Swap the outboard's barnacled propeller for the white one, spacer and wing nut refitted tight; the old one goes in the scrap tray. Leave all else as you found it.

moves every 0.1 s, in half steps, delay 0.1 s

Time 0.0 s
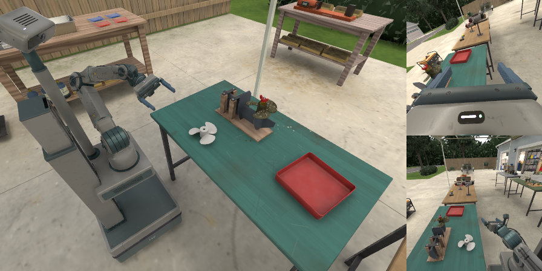C545 R457629432576524439435525428110e335644497

hold
R500498500
R500490500e500490500
R500480500e500480500
R501472498e500470500
R500464500e500464500
R500454500e500456500
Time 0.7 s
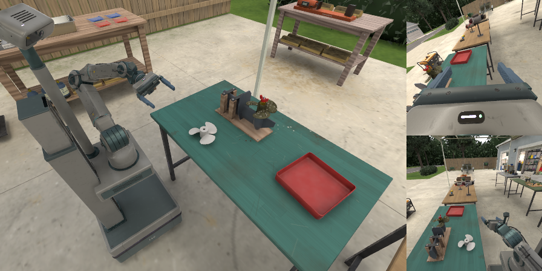C545 R457625432576524439435525428110e335638497

R500446500e501450498
R501446498e501450498
R501452498e501454498
R500456500e500458500
R500460500e499460502
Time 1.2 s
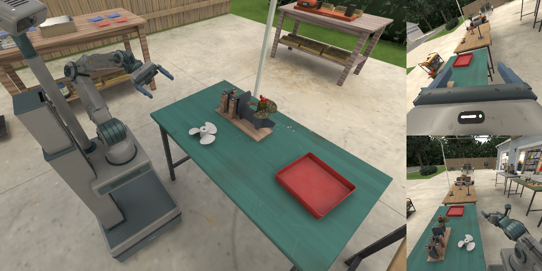C545 R457612432576524439435525428110e335626497

R500458500e500458500
R500460500e500458500
R500456500e500456500
R500454500e500454500
R500452500e500454500
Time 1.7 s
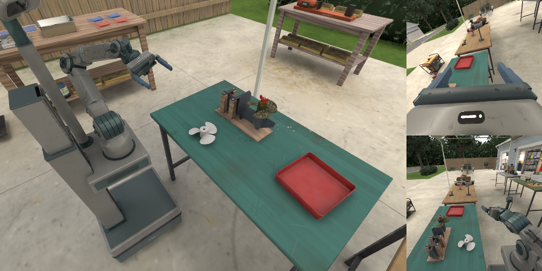C545 R457601432576524439435524428110e335615497

R500456500e500456500
R500458500e500458500
R501458498e500456500
R501454498e500454500
R500456500e500456500
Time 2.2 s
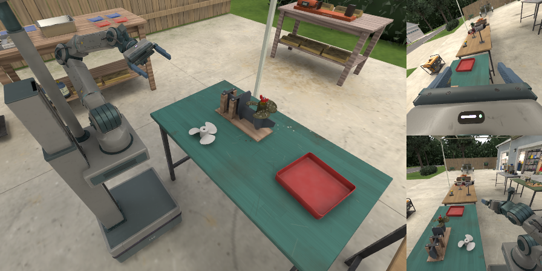C545 R457589432576524439435525428110e335604497

R500458500e500458500
R500458500e500458500
R501458498e500458500
R500460500e500460500
R500460500e500460500
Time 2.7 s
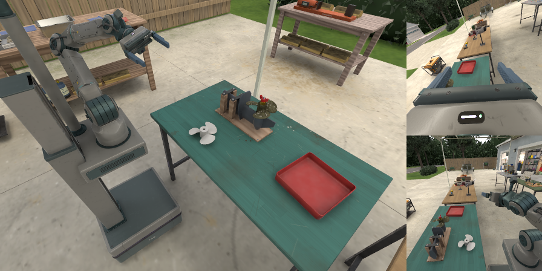C545 R457578432576524439435525428110e335593497

R500460500e500458500
R501458498e500456500
R500458500e500456500
R500460500e499458502
R500468500e499464504
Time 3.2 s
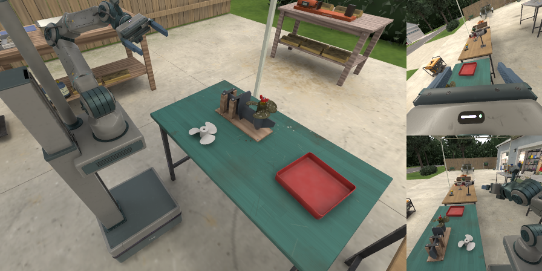C545 R457568432576524439435525428110e335582497

R500480500e500476503
R500490500
hold
hold
hold
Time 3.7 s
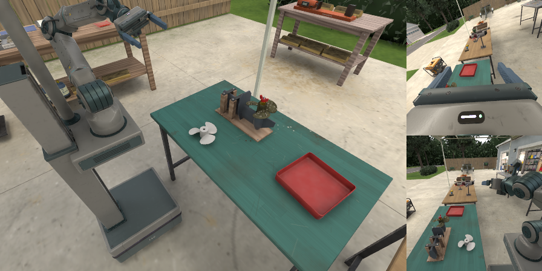C545 R457564432576524439435524428110e335579497

hold
B500500497
B500500490
B500500480
R501500498 B500500470
B500500461
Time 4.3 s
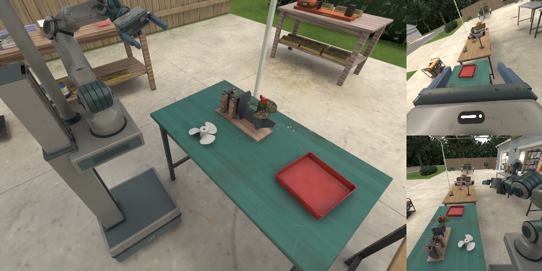C545 R458564428573524436432525431110e338579499

B500500453
B500500445
R501500498 B500500438
B500500432
B500500426
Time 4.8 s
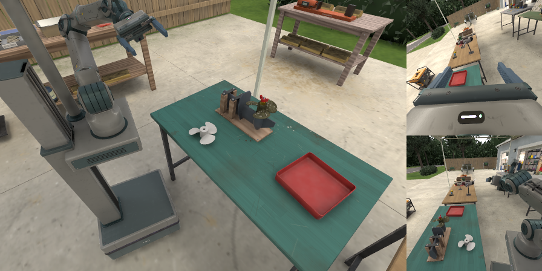C545 R458564412559524423419525446110e354579505

B500500421
B500500417
B500500414
B500500412
B500500411
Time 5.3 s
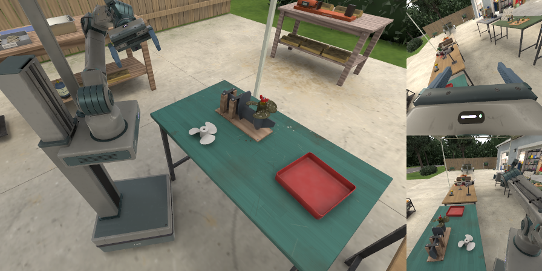C545 R451564388534524409407525472110e380579507

B500500411
B500500413
B500500415
B500500419
B500500423
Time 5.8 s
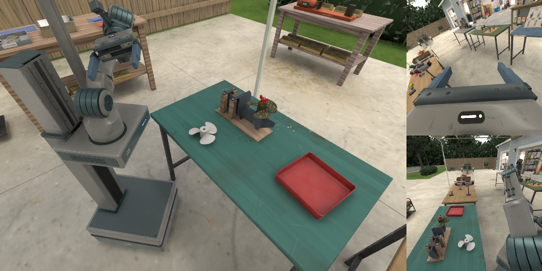C545 R438564367506524403403525501110e405579502

B500500428
B500500434
B500500441
B500500450
B500500458
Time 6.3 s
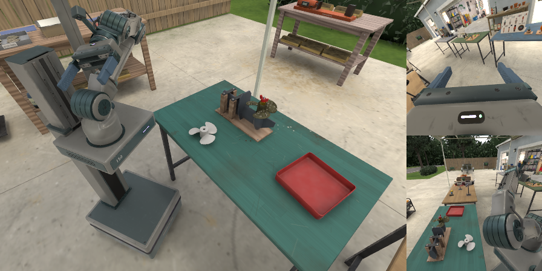C545 R425564354484524404406525522110e423579493

B500500467
B500500476
B500500485
R502500501 B501500494
B506500496
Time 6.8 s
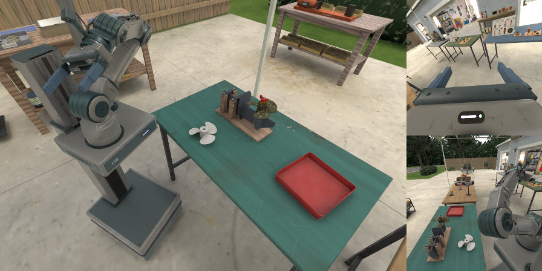C545 R419564351476524406408525530110e428579489

B516500492
R501500498 B528500484
B539499476
B549499471
B557498467
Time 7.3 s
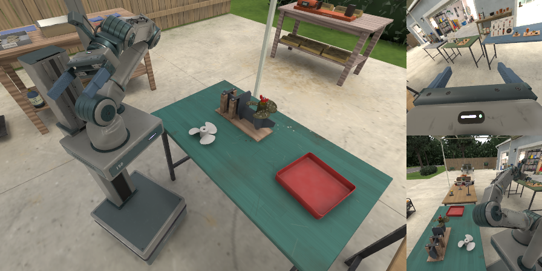C545 R428564341471524407410525535110e445579478

B563498464
B568497461
R500500497 B571497460
B572497460
B570497461
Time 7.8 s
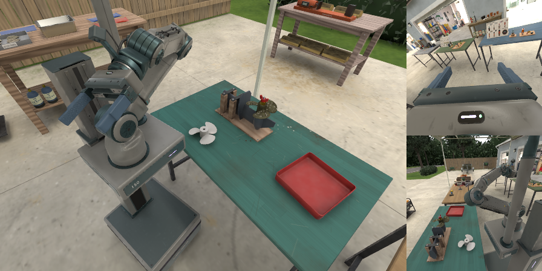C545 R445564315458524412415524547110e481579449

B567498463
B563498465
B557498468
B549498472
B539499479
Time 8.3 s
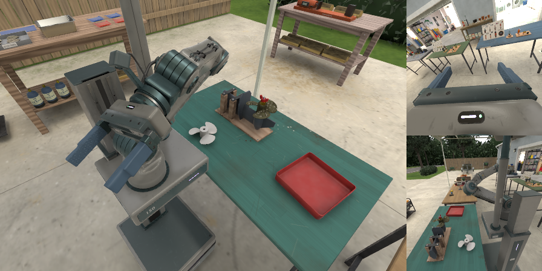C545 R458564290447524418422524558110e510579418

B528499486
B517500491
hold
hold
hold
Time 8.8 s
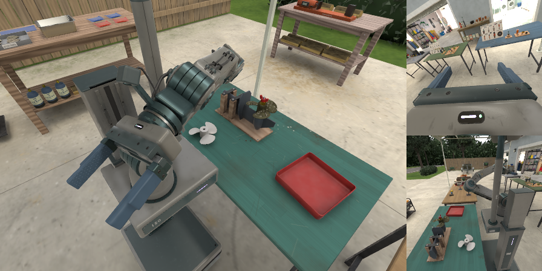C545 R461564283445524420424524560110e516579410

hold
R501500498
hold
hold
hold
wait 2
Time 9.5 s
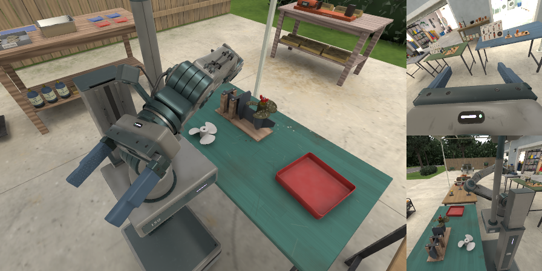C545 R460564283445524420424525560110e516579410

R501498498500500497500
R503496497499500494500
R504494495500500490500
R504494495502500488500e486478499
R507492495501500486500
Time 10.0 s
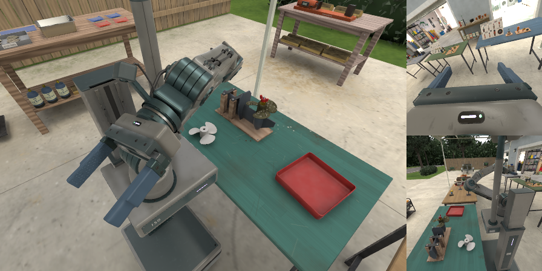C545 R461563283447527420425529560110e515576410

R508490494501502483500e478470498
R509488492501502480500e477466497
R508488491502502478500e474462494
R508486491502502476500e474460491
R510484490503504474500e468456489
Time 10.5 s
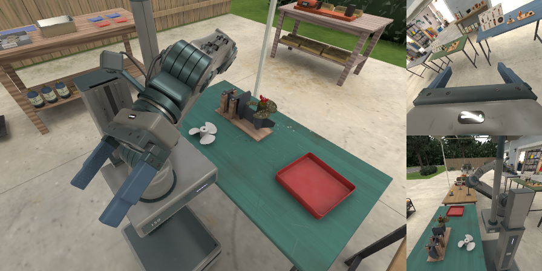C545 R463560281451537421432541561110e509567409

R509482489503506471500e465452486
R506480489504506470500e461450484
R505478488504508467500e460448480
R505478488505510465500e455446476
R503476487506512464500e452446471
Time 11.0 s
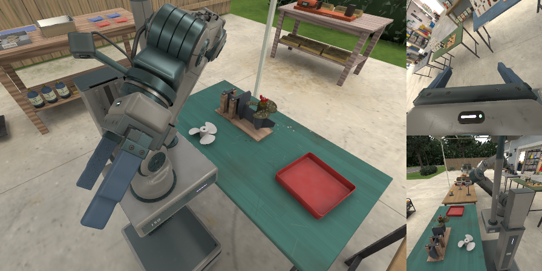C545 R465555278458552426450555567110e499555404

R500476487509514464500e448444465
R497476485509516464500e445444460
R494476482511518462500e443444456
R491476482511522462500e441446449
R487476481513524462500e440448443
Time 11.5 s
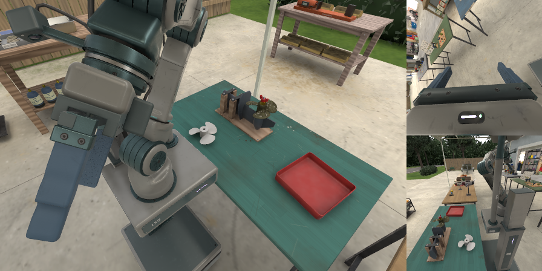C545 R465549274468570436481561577110e485540393

R485478480515526463500e437452438
R489486478518522466500e432456434
R504500480520508475500e430462440
R528514484519484492500e438474462
R550526492515462507500e450486485
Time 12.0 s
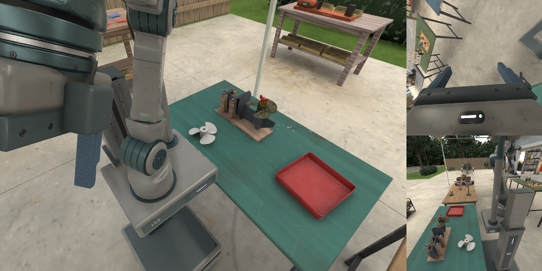C545 R465547270481586452502549587110e468530379

R565532499507448516500e457494501
R573536503505442519500e459498505
R573536506503440521500e459498503
R578538509503438521500e458496497
R581538515502438523500e460496495
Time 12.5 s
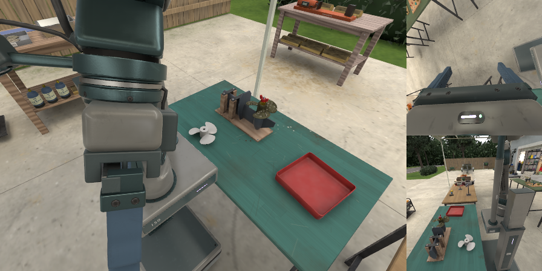C545 R483556270491586450452541578110e458529379

R582538520502438523500e461496491
R582538526502436523500e462498489
R583540532499434523500e463498488
R583542537498434522500e463498485
R582542545497434523500e466496482
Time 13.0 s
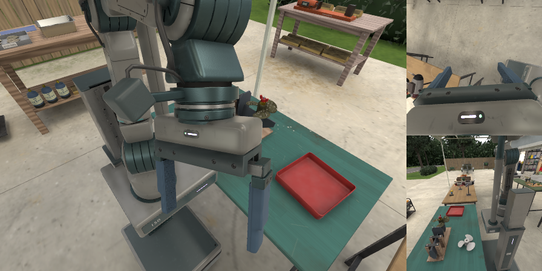C545 R504566277503585448411526538110e448528376

R583542550497432523500e469496477
R581542556495432522500e472496477
R577544564494432523500e476498475
R573544568492432522500e478498474
R571544574492432522500e480498473
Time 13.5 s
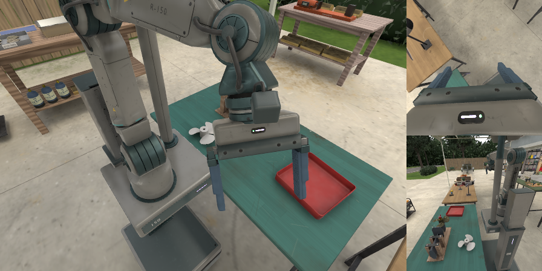C545 R524577292516585450402506479110e441528370

R566542577491432521500e483498473
R561542584491432521500e486498473
R555542587489432520500e487498471
R550544590488432518500e490498471
R542544594488434518500e494498472
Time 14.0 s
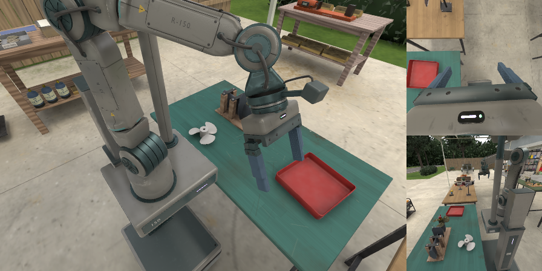C545 R540588313529585455433485427110e438527363

R539540597489436517500e499498473
R542538600490440512500e509496471
R549538605496446507500e523494472
R558534612502454504500e540494473
R564532620509462502500e553494479
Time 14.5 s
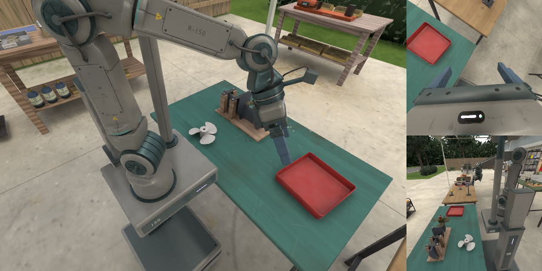C545 R552598339541586468478475406110e442526356

R564530627513466500500e563496487
R557532629513470500500e563498495
R547532632513472500500e563500502
R537532631513474500500
R528532629512474502500
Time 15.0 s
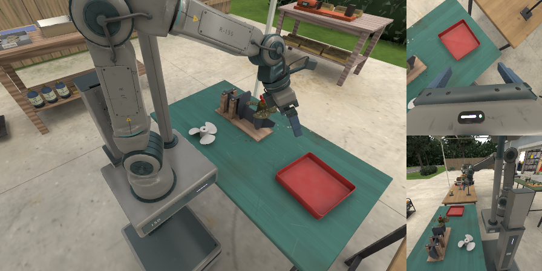C545 R566606372546588488504484401110e459525355

R520534627512476502500
R512532624510478503500
R503532619509478502500e543508530
R497530614507480501500e535508536
R491530609507480501500e530510535
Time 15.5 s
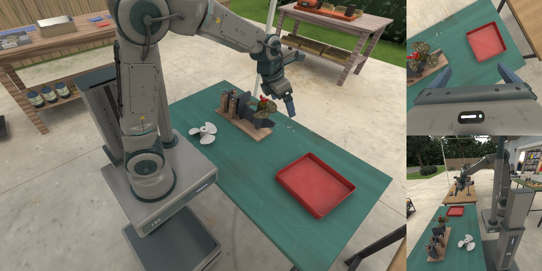C545 R568615403545589504524492403110e471527362

R488530599506482502500e530510533
R485528591506484502500e526510532
R481526586506486502500e520510532
R479524579506486502500e517510530
R481522570503488503500e516510528
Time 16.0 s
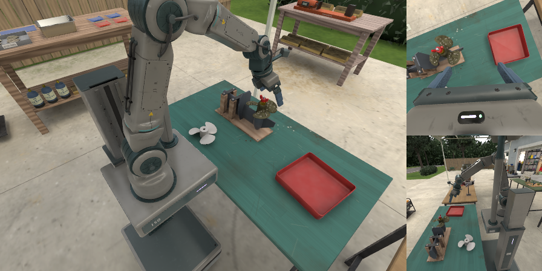C545 R565622427542590514537497407110e477530370

R482520563503488503500e512510526
R481518554503490500500e509508523
R482516544503492500500e506506521
R484514536502494501500e506506518
R487512531502494501500e506506515
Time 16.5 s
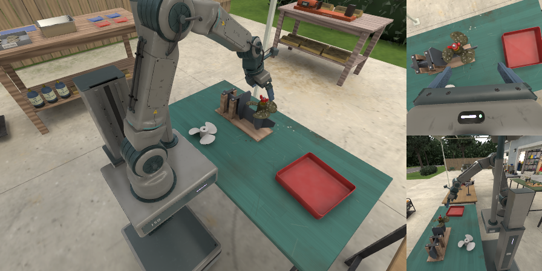C545 R560626440540590519545499411110e480532376

R492506522502496501500e502504510
R494502513
R498502506
hold
hold
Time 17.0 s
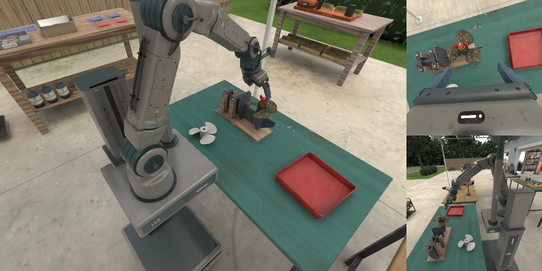C545 R559628443539590520546500411110e480533378

hold
R507508514499498504474
R519518531495498509500
R532532549489498520500
R537542562486498527500
R541550567482498532500
